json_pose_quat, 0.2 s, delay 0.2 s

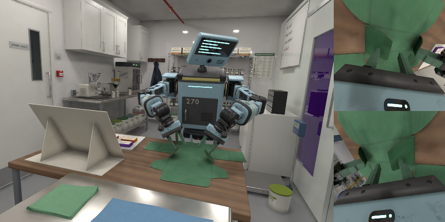R 609 -60 922, 1 51 -86, -1 -86 -51, 50. L 609 74 919, 0 -49 -87, 0 -87 49, 50. Base. Camera 1628 86 1280, -96 -21 -17, -22 97 4
{"right": {"position": [0.609, -0.060, 0.922], "rotation": [0.266, -0.964, 0.004, -0.003], "gripper": 0.050}, "left": {"position": [0.609, 0.074, 0.919], "rotation": [0.256, 0.967, -0.003, -0.002], "gripper": 0.050}, "base": [0.000, 0.000, 0.000]}

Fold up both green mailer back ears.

{"right": {"position": [0.609, -0.042, 0.897], "rotation": [0.262, -0.965, 0.004, -0.003]}, "left": {"position": [0.608, 0.056, 0.893], "rotation": [0.253, 0.967, -0.003, -0.002]}}
